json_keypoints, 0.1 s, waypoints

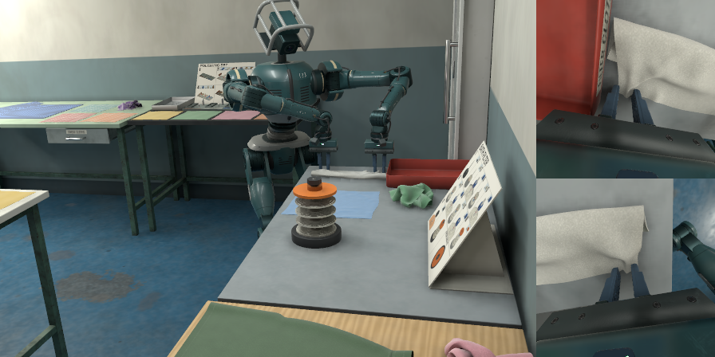R 346 68 14, 0 0 -100, -49 -87 0, 20. L 470 255 14, 1 -1 -100, -50 -86 0, 23. Base. Camera 2476 -671 712, -93 22 -31, 25 97 -6
{"right": {"points": [345.9, 67.6, 133.6, 356.2, 85.1, 13.6, 336.3, 49.9, 13.6]}, "left": {"points": [469.2, 255.8, 133.5, 459.5, 236.5, 13.5, 481.1, 273.6, 13.5]}, "base": [0.0, 0.0, 0.000]}

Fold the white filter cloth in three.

{"right": {"points": [347.2, 70.0, 131.6, 356.7, 84.4, 11.5, 339.3, 53.5, 11.7]}, "left": {"points": [466.9, 255.0, 130.5, 459.0, 238.2, 10.5, 477.9, 270.7, 10.6]}, "base": [0.0, -0.1, 0.000]}
